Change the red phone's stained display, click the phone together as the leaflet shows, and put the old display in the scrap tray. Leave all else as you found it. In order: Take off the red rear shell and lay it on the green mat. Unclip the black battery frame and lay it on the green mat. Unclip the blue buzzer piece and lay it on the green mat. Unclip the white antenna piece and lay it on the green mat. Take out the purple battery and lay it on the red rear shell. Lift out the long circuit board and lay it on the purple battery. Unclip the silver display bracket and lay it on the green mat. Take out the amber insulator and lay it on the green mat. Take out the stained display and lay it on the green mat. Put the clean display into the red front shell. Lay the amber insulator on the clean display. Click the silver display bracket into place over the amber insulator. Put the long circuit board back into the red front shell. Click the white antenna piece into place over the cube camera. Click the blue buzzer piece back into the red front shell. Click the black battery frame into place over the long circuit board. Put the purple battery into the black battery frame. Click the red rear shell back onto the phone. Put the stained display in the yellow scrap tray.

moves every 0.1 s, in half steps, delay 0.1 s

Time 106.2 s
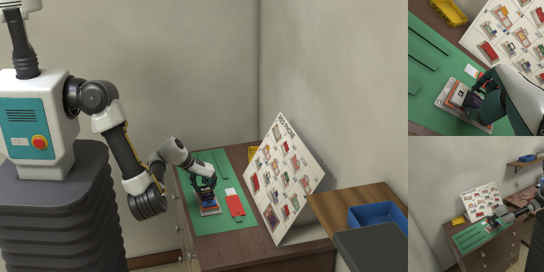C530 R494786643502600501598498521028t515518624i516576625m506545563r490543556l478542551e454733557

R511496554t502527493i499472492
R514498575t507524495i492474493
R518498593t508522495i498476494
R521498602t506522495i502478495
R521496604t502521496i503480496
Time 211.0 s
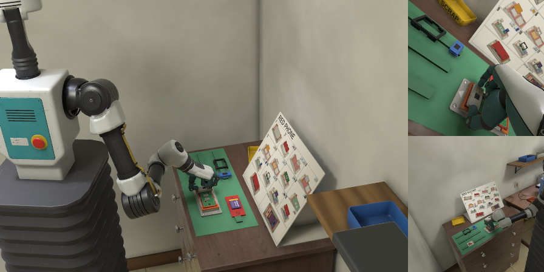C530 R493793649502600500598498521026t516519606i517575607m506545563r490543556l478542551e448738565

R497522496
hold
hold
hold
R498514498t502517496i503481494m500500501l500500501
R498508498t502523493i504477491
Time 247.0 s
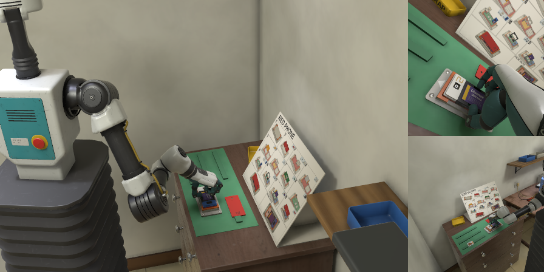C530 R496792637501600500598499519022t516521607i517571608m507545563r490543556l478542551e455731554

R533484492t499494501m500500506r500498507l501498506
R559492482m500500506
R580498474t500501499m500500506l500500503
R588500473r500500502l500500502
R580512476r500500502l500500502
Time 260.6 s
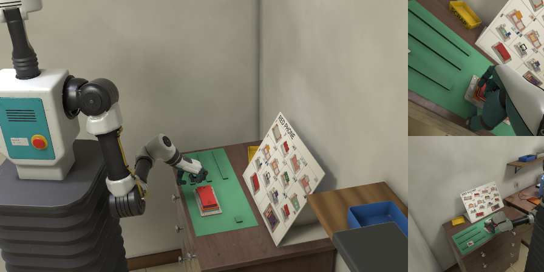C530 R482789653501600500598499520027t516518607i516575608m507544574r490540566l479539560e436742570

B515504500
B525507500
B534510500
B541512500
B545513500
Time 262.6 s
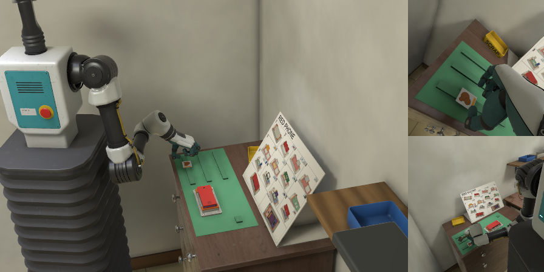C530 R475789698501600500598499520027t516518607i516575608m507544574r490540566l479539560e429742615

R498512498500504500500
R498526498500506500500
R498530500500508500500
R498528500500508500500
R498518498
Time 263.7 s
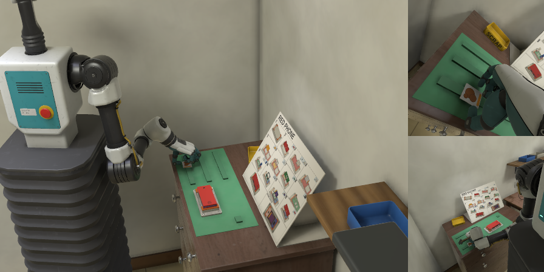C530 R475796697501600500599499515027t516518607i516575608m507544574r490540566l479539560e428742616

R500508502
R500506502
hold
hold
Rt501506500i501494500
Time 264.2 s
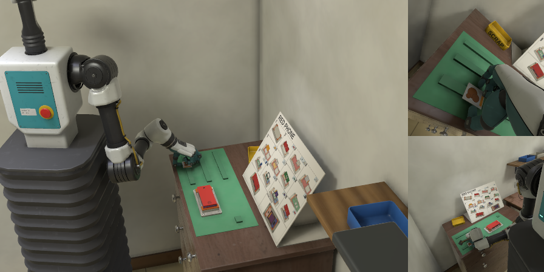C530 R475798698501600500599499515027t516518607i516575608m507544574r490540566l479539560e428743617

Ri500498499
Rt500502499i500498499m500500498r500500498l500500498
Rt501507500i501495500m499500500r500500499l500500499
Ri501496501r501500500
Rt500503500i500496500m500500501r500500501l500500501
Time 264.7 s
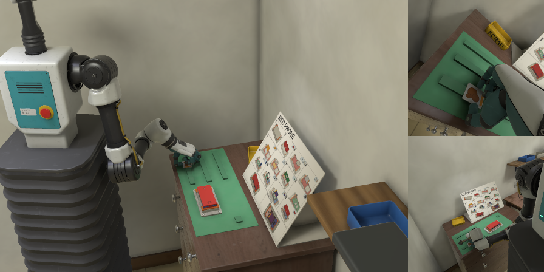C530 R475798698501600500599499515018t517524607i517571608m506544574r490540565l479539559e428743617

Rt500499499i500498499
Rm500500497r500500498l500500498
Rt500500499r500500497
Rt500502499i500497499m500500497
Rm500500497r500500497l501501498
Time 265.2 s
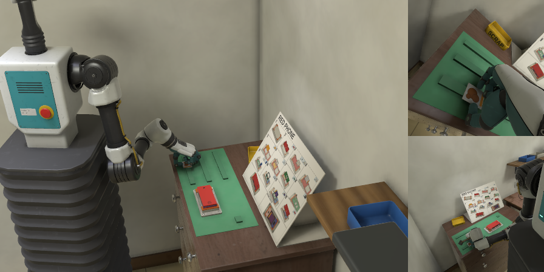C530 R475798698501600500599499515019t517523606i517570608m506544571r490540563l479539557e428743617

Rr500501498
Rl500501498
R498496500m500500499r500501499
R500486500
R508476501
R533474506500494500500
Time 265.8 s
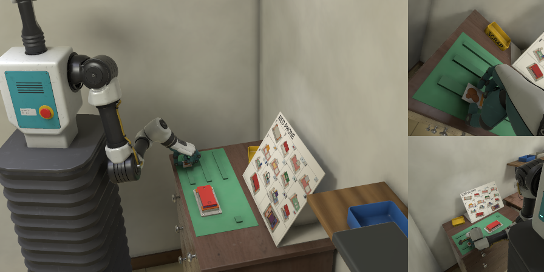C530 R475797698501600500599499515019t517523606i517570608m506544568r490541561l478540555e428742616

R559476508500488500500
R577480510500484500500
R584486509500482500500
R586490509500482498500
R585490511500482498500
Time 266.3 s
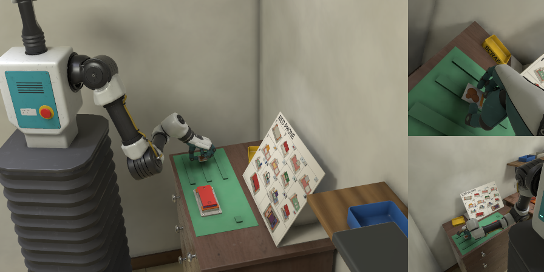C530 R493793700500600500596500527019t517523606i517570608m506544568r490541561l478540555e446738615

R585488511500482500500
R585486511500480500500
R586488509500480498500
R586488509500482498500
R583488511500482500500
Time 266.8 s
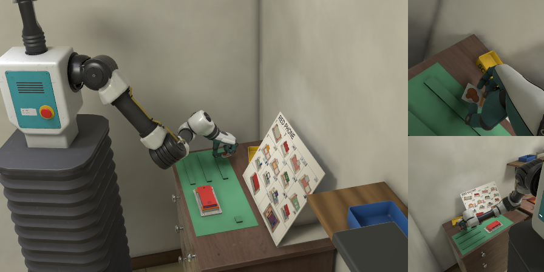C530 R517791702501600500590499543019t517523606i517570608m506544568r490541561l478540555e466727616

R583488511500482500500
R586488509500482498500
R586488509502482498500
R584488509502482498500
R574490508500484498500
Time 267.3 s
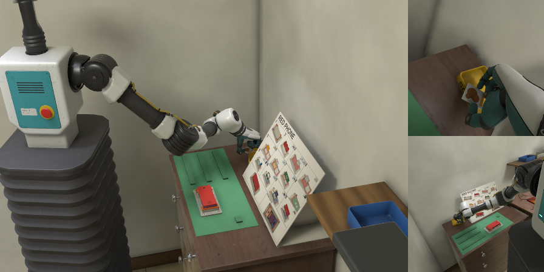C530 R540789705500600501581499558019t517523606i517570608m506544568r490541561l478540555e476719623

R552496507500490498500
R528500504500494500500
R508502501
R500498500
R496496499500500498500
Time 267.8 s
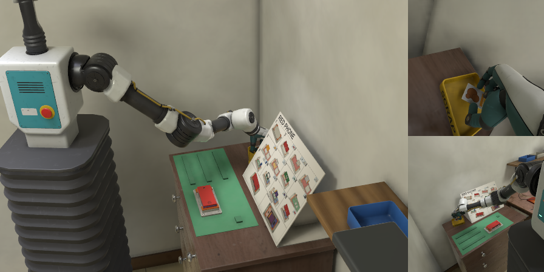C530 R550789706500600501577500564019t517523606i517570608m506544568r490541561l478540555e479717633

hold
hold
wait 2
R496496497
hold
hold
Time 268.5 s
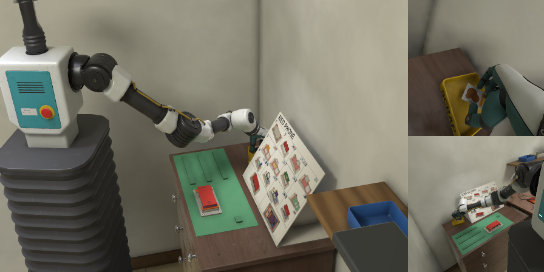C530 R550789706501600501577499564019t517523606i517570608m506544568r490541561l478540555e478717633

hold
R504506501
R508518503500498500500
R505534505
R502544502
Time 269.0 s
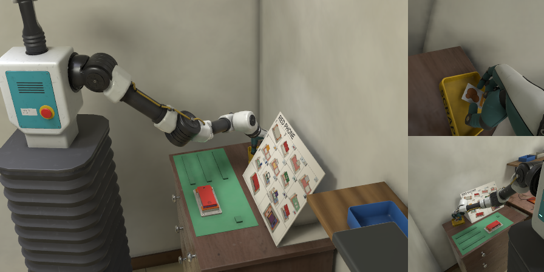C530 R552792706500600501576499565019t517523606i517570608m506544568r490541561l478540555e478718636

R498538500
R496520499i500498499
Rt500501500i500499500
R496498497t500499500i500501500
Rt500496500i500503500
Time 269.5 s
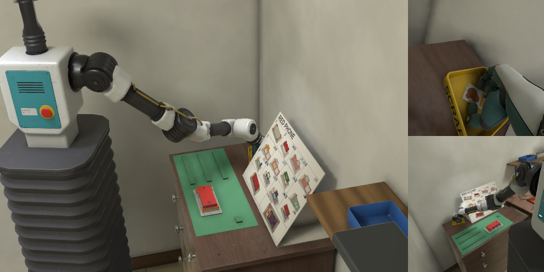C530 R552800707501600501576499565019t517523606i517570608m506544568r490541561l478540555e474720645

Ri500504500
hold
hold
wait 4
R494494497
hold
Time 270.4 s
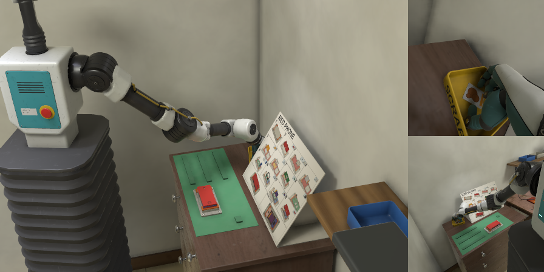C530 R552800707501600501576499565025t517519606i517574608m506544568r490541561l478540555e474720645

Rt499500500m500500502r500500502l500500502
R498494500m500500504
Rm500500504
R496488499m500500503r500500502l500500502
R496478499r500500503
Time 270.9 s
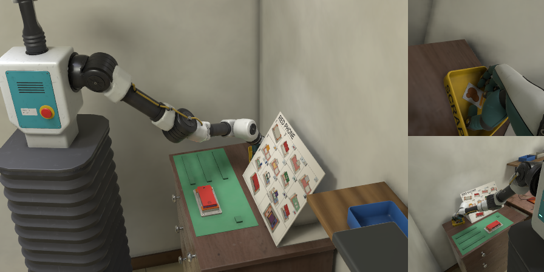C530 R552800706501600501576499565024t516520606i517574608m506544572r490541563l478540557e474720644

R496462497m500500501
R496444499m500500501r500499502l500499501
R482434500500502500500t500496501i499504500
R459432503500506500500l501499501
R437436504500510500500
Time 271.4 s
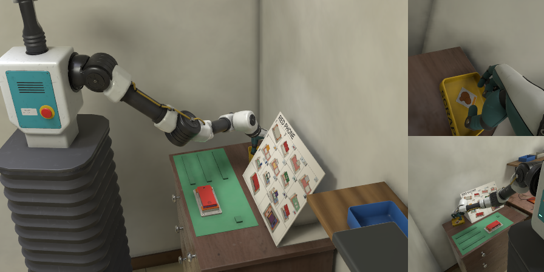C530 R551789707501600501577499564026t516519607i517575608m506544574r490540566l478540559e478718634

R423436506500512502500
R419438505500512502500i500501500
R425442506500512502500
R439454504500510502500
R459468505498508500500
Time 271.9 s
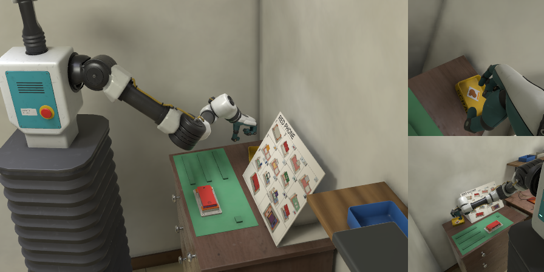C530 R533773708501600501583498556031t516516607i516578608m506544574r490540566l479539559e483711618

R477482503
R490490503500502502500
hold
hold
hold
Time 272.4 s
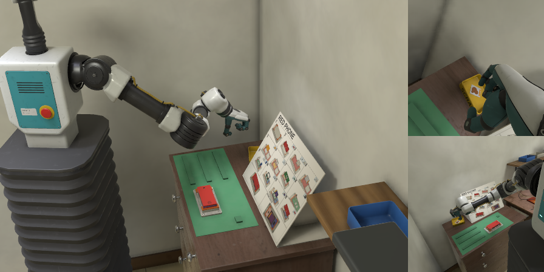C530 R527769708501600501585499552031t516516607i516578608m506544574r490540566l479539559e484709617

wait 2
R500498502
hold
R500498502
R498498502
hold
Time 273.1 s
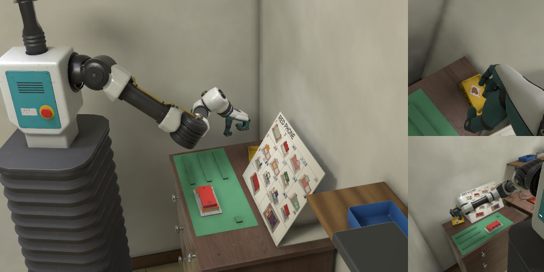C530 R527769708501600501585499553031t516516607i516578608m506544574r490540566l479539559e484709617

hold
hold
hold
hold
hold
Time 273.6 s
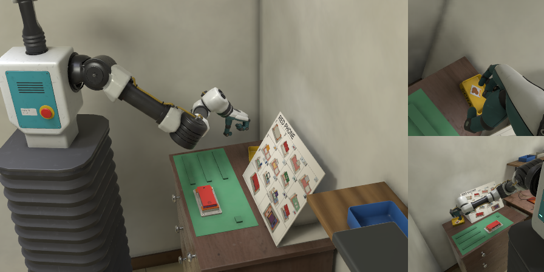C530 R527769708501600501585499553031t516516607i516578608m506544574r490540566l479539559e484709617

hold
hold
hold
hold
hold
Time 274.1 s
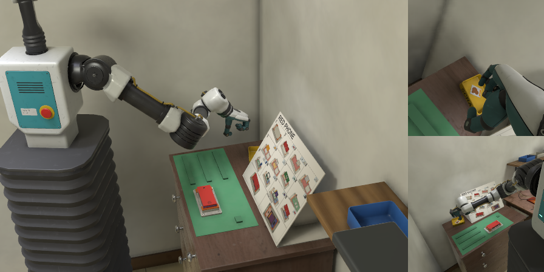C530 R527769708501600501585499553031t516516607i516578608m506544574r490540566l479539559e484709617

done
